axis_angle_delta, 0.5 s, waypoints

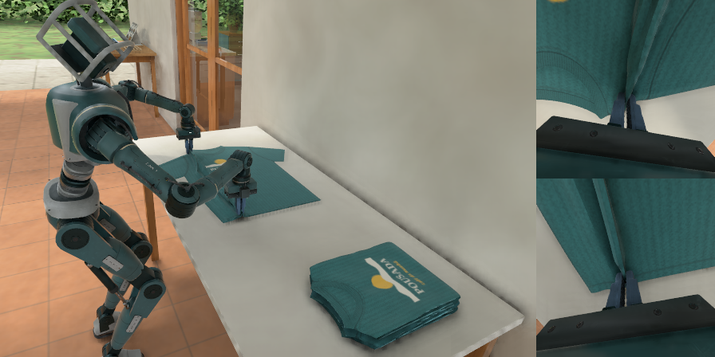R 467 -300 25, 0 1 -100, 100 -1 0, 5. L 462 318 23, 1 -1 -100, -100 0 -1, 6. Base. Camera -27 -1375 757, 44 78 -45, 88 -46 6

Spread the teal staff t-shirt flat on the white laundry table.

right position: -0.2 -0.1 5.7; rotation: -0.92 0.35 0.16 0.2; gripper: 0.7
left position: 0.0 0.1 5.7; rotation: 0.88 0.36 0.30 0.1; gripper: 0.7
base: 0.0 0.0 0.0
